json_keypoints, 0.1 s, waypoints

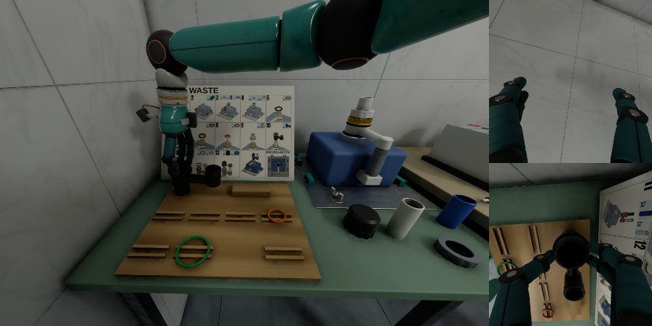R 581 -62 82, 4 9 -100, 87 -48 -1, 43, tips 0 -30 145, 12 31 147, -12 30 147. L 358 34 901, 91 40 -10, 0 -22 -97, 126, tips 0 75 145, 12 -74 147, -12 -74 147. Base. Head -27 29. Camera 187 -42 283, 78 -40 -48, -46 -89 0
{"right": {"points": [576.7, -71.9, 201.6, 553.4, -46.4, 82.4, 608.6, -77.0, 81.8], "thumb": [0.0, -29.8, 145.0], "index": [11.5, 30.8, 146.6], "middle": [-11.5, 29.9, 146.8]}, "left": {"points": [248.3, -13.8, 912.4, 357.5, 17.5, 829.7, 358.1, 50.3, 972.0], "thumb": [0.0, 75.1, 145.4], "index": [11.5, -74.1, 146.5], "middle": [-11.5, -74.1, 146.5]}, "base": [0.0, 0.0, 0.000], "head": [-0.474, 0.498]}

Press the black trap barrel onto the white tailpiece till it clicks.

{"right": {"points": [577.1, -71.8, 218.6, 560.5, -49.7, 99.4, 602.3, -72.9, 98.8], "thumb": [0.0, -16.8, 142.0], "index": [11.5, 18.9, 144.5], "middle": [-11.5, 18.9, 144.8]}, "left": {"points": [248.1, -13.4, 912.5, 357.4, 17.9, 829.9, 357.9, 50.7, 972.2]}, "base": [-0.3, -0.1, 0.000], "head": [-0.465, 0.496]}
